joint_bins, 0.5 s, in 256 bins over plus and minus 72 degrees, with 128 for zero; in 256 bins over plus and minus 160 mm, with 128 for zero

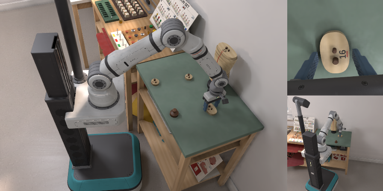R joints 3 48 94 0 38 66, 642 -33 26, 0 0 -100, -94 -35 0, 64. Torso joints 486. Base. Camera 183 -897 1156, 6 65 -76, 100 -8 1

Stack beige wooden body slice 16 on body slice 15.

128 130 127 128 127 128 149 128 128 128 128
